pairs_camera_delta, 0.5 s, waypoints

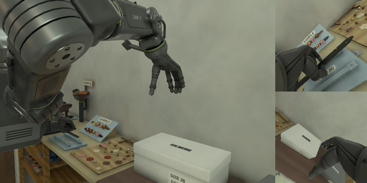R 76 -2 619, -3 99 13, 73 -7 68, 81, tips 13 -10 103, 18 89 104, 3 90 105, -11 90 102, -24 88 86. L -422 250 1272, 7 98 21, -73 19 -65, 6, tips 15 -25 90, 15 -51 92, 5 -37 56, -8 -35 50, -18 -34 45. Base. Camera 494, 2 -99 -13

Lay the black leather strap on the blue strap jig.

R: position x=+0 y=+0 z=+0 | L: position x=-45 y=+21 z=+9 rotation rx=+0.0 ry=+0.1 rz=+0.2 grip=-6 thumb thumb_x=+0 thumb_y=-2 thumb_z=-1 index index_x=+0 index_y=+4 index_z=-2 middle middle_x=+0 middle_y=+0 middle_z=+0 ring ring_x=+0 ring_y=+0 ring_z=+0 little little_x=+0 little_y=+0 little_z=+0 | base forward=+0 left=+0 turn_left=+0.0
